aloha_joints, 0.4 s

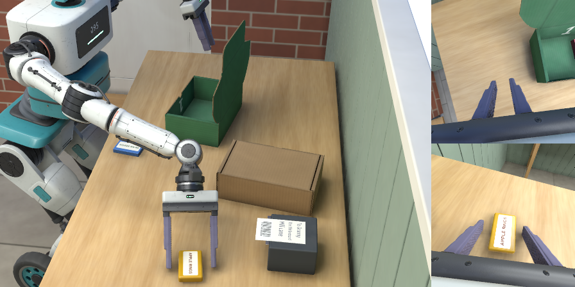R joints 94 33 -122 36 -111 64 -95, 681 -590 799, 26 -67 -69, -93 -36 0, 91. L joints 125 66 -102 126 -84 88 -119, 422 267 922, 34 0 -94, 1 -100 0, 30. Torso joints 213. Base. Camera 1068 -1587 1869, -26 78 -57, 95 32 1
[2.177, 1.147, -1.778, 2.205, -1.475, 1.533, -2.083, 0.23, 1.633, 0.568, -2.129, 0.624, -1.939, 1.116, -1.656, 0.71, 0.213, 0.000, 0.000, 0.000]

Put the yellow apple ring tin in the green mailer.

[2.177, 1.147, -1.778, 2.205, -1.474, 1.533, -2.083, 0.23, 1.639, 0.577, -2.130, 0.641, -1.942, 1.112, -1.657, 0.69, 0.213, 0.000, 0.000, 0.000]
